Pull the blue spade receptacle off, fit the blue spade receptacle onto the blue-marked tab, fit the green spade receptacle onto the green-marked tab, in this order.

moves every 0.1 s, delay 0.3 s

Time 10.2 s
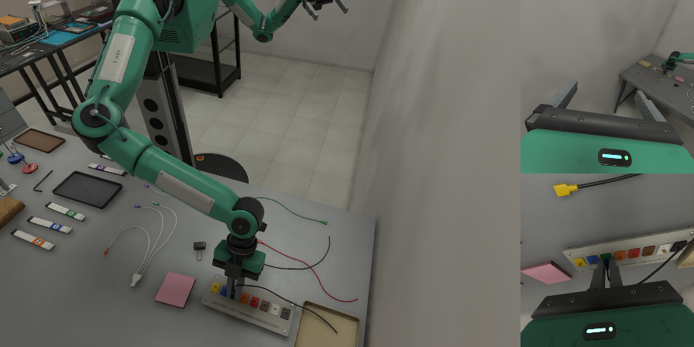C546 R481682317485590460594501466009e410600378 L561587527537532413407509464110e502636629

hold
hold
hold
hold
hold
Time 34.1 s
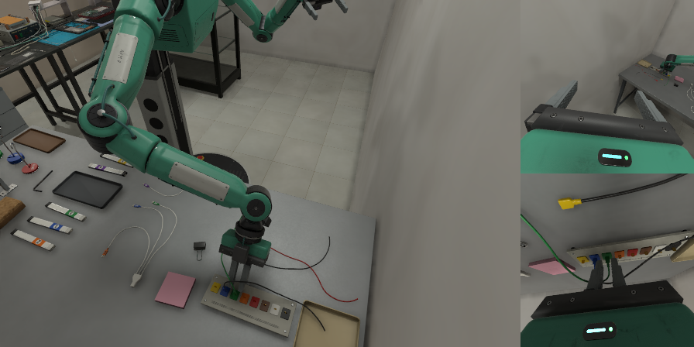C546 R482679321477580445594504466016e412601378 L561587527537531413407509464110e502636629

R508474521
R508471522500500500519
R507471521
R506474518500500500512e501498499
R504481513
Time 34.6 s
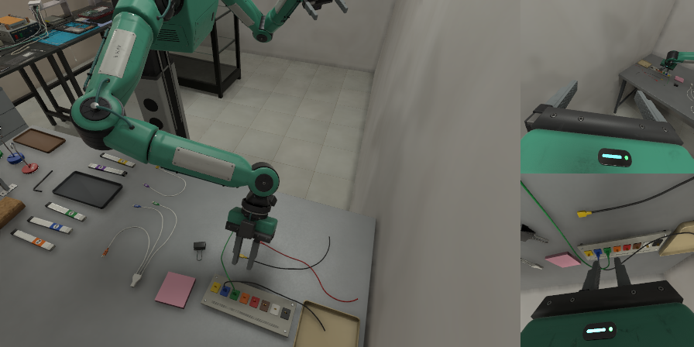C546 R487666332477580444594503466038e411595376 L561587527537531413407509464110e502636629

R502489508
R501494504
hold
hold
hold
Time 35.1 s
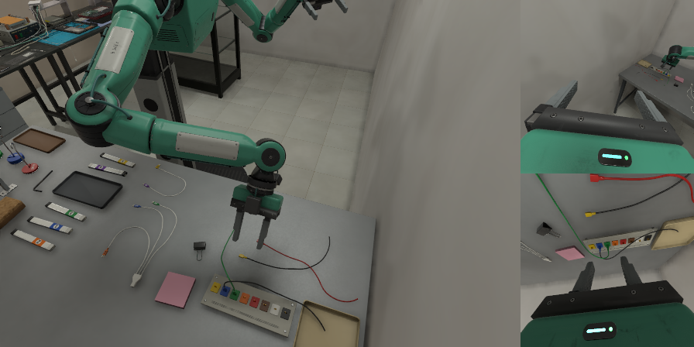C546 R489658338477580444594503466050e411593375 L561587527537531413407509464110e502636628

hold
hold
hold
hold
hold
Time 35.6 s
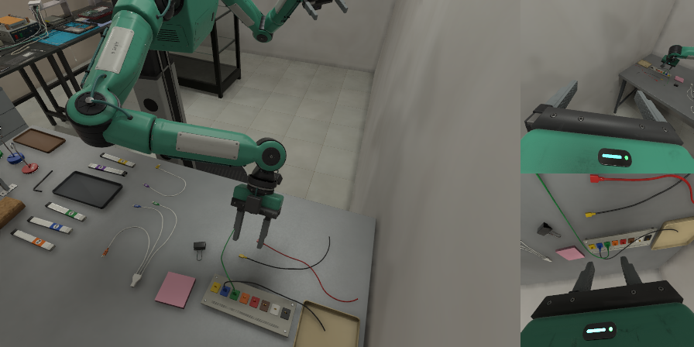C546 R489658338477580444594503466050e411593375 L561587527537531413407509464110e502636628

hold
hold
hold
hold
hold
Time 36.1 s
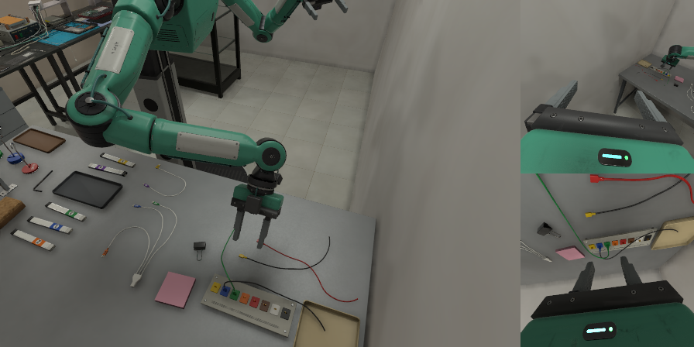C546 R489658338477580444594503466050e411593375 L561587527537531413407509464110e502636628

done
